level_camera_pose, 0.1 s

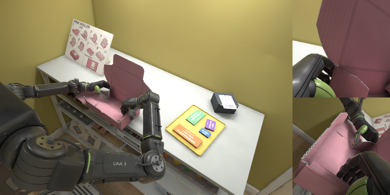R -52 702 632, -7 100 7, -79 -10 60, 37, tips 16 19 125, 21 71 125, 4 72 125, -12 69 121, -28 68 109. L -170 705 803, 80 40 -45, -59 36 -73, 48, tips 17 -15 124, 20 -78 125, 4 -78 125, -12 -73 122, -28 -75 109. Base. Camera 1565, 4 67 74, 100 -7 0
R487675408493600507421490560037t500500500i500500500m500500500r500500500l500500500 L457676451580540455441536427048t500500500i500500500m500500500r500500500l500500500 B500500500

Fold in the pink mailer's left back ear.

R487676408493600506421491561022t500512498i500494499m500495499r500499500 L458676451578540452439533427038t499493499i500504500m500501500
